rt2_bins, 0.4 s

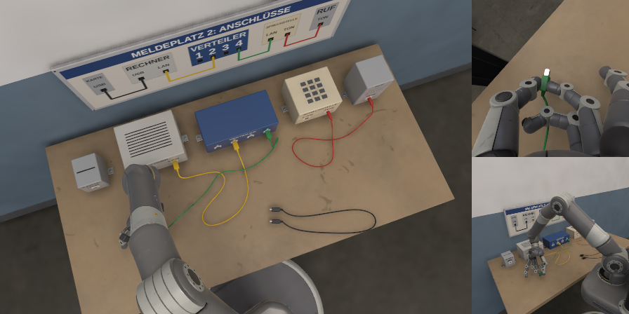R 475 148 876, -54 40 -74, 81 47 -35, 6, tips 0 -26 181, 30 91 176, 0 2 171, -30 -25 119. Base. Camera 346 -74 2025, 20 -14 -97, -56 -83 1

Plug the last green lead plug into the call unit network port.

0 149 116 144 132 101 109 255 128 128 128 128 128 128 128 128 128 128 128 128 128 128 128
